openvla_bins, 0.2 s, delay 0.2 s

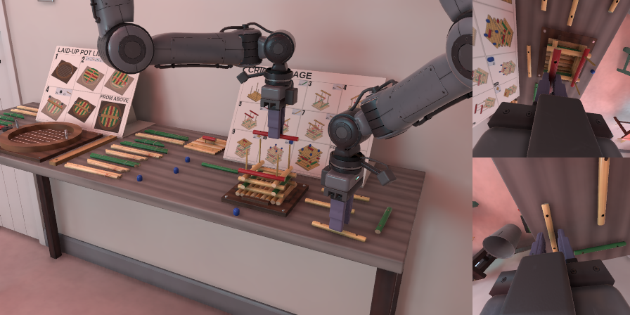R 221 135 926, -1 93 38, 56 -31 77, 28. L 98 -63 1078, -1 93 38, -45 33 -83, 12. Base. Camera 501, 1 -93 -38

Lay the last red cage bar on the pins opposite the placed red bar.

128 135 131 128 128 128 75 128 132 130 128 128 128 0 128 128 128
